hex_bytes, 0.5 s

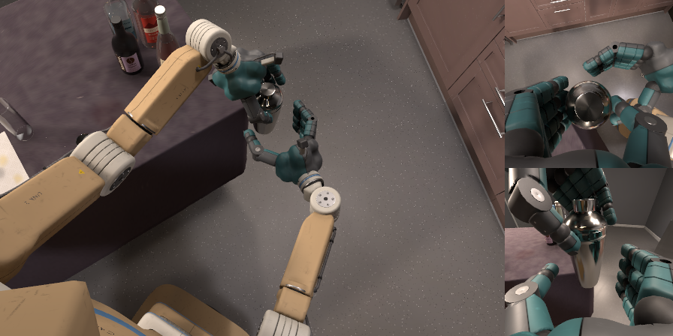R 113 1030 519, -40 24 89, 91 0 41, 118, tips 0 -74 181, 43 70 184, 14 70 184, -14 70 184, -43 70 184. L 79 964 566, 50 87 1, 2 0 -100, 74, tips 0 51 180, 43 -48 183, 14 -48 183, -14 -48 183, -43 -48 183. Camera 1225, 5 93 36, 100 -5 0

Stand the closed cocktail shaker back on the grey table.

74B88C4DB6AD5E38763B28008008008008008008008008008008008008008008005A473172484A8067859EE800800800800800800800800800800800800800800800
